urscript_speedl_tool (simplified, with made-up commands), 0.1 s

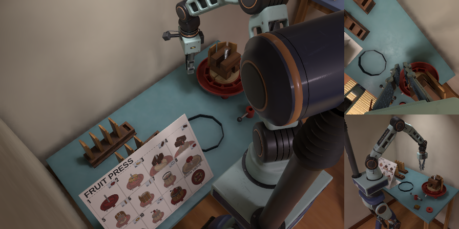R 8 934 874, -2 100 1, -23 -1 97, 13. Base. Camera 1919, -5 82 57, 100 7 0

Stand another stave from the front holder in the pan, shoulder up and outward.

speedl(in_tool([0.189, -0.220, 0.032, 0.01, 0.02, 0.83]), a=5)
rq_move(231)
set_base([0.000, 0.000, 0.00])
